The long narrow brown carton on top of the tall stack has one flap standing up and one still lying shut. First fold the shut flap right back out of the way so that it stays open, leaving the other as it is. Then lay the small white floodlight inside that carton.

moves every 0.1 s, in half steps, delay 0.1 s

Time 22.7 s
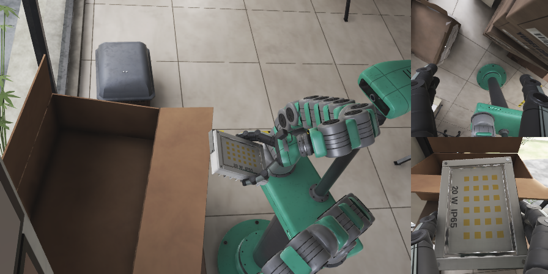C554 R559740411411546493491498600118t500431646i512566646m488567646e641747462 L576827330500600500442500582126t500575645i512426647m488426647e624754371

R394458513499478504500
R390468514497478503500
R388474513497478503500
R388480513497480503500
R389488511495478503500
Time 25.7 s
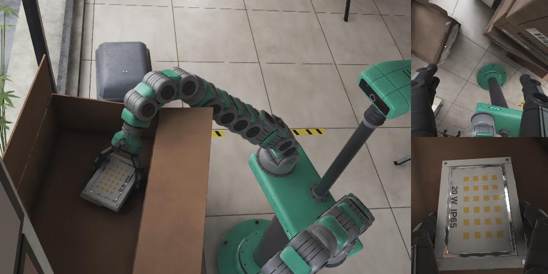C554 R473796421476578442408500538118t500431646i512566647m488567646e541770484 L576827330500600500442500582126t500575645i512426647m488426647e624754370

R503512505503498497500
R503504503
hold
R500502500
hold
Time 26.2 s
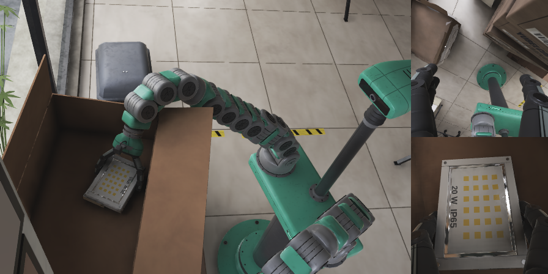C554 R474799421478580444407500537118t500431646i512566647m488567646e541770484 L576827330500600500442500582126t500575645i512426647m488426647e624754370

R500504500t500525504i500475503m500475504
Rt500508502i500492502m500492502
Rt500499500i500501500m500501500
Ri500502500m500501500
Rt500499501i500502500m500501501
Rt500499501i500502500m500501501
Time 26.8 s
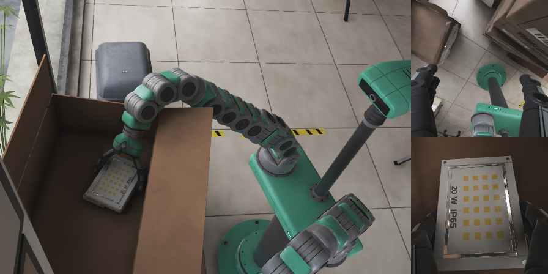C554 R474799421478580444407500537125t500427645i512569646m488570645e541770484 L576827330500600500442500582126t500575645i512426647m488426647e624754370

Rt500499501i500505500m500504501
Rt500499501
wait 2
Rt500502501m500498502
Rm500497502
Rt500503502
Rt500503502m500495503
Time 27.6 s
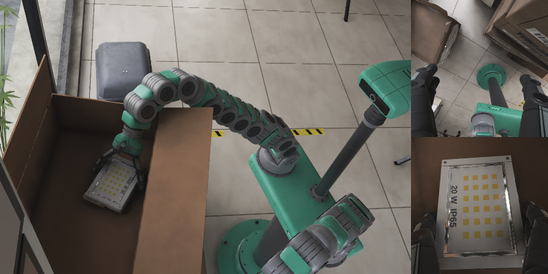C554 R474799421478580444407501537126t500423645i512574646m488578645e541771484 L576827330500600500442500582126t500575645i512426647m488426647e624754371

R499502497t500504502m500494503
R499492497495500503500t500505502m500493503
R499478497491502503500t500506502m500491503
R494458494485504508500m500491503
R487446483479508512500t500502500
R482430473473514518500t500498499m500501499
